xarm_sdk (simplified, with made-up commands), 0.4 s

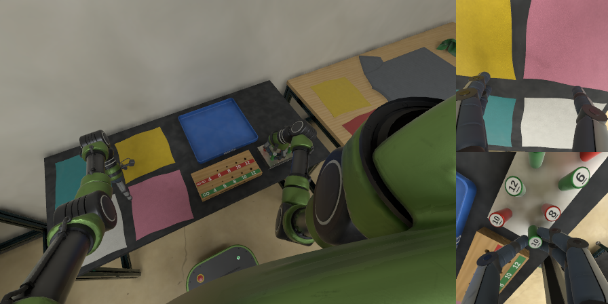R 443 -434 84, 0 0 -100, -78 -62 0, 11, tips 0 -13 144, 12 16 146, -12 15 146. L 600 220 85, 0 0 -100, -100 0 0, 126, tips 0 75 145, 12 -74 147, -12 -74 147. Base. Camera 95 -30 945, 45 -22 -86, -43 -90 0
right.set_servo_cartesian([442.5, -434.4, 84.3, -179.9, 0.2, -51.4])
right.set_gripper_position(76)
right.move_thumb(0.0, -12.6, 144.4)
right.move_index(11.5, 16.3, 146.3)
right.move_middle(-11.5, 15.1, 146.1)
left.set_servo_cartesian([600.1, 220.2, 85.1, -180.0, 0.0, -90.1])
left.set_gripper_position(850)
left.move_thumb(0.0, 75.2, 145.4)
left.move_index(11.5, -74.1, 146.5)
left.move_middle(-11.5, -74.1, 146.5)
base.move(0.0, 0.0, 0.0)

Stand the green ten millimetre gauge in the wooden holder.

right.set_servo_cartesian([441.9, -435.7, 106.9, -179.9, 0.2, -51.4])
right.set_gripper_position(1)
right.move_thumb(0.0, 1.7, 138.4)
right.move_index(11.5, 3.3, 141.4)
right.move_middle(-11.5, 4.1, 142.4)
left.set_servo_cartesian([600.0, 220.2, 85.1, -180.0, 0.0, -90.1])
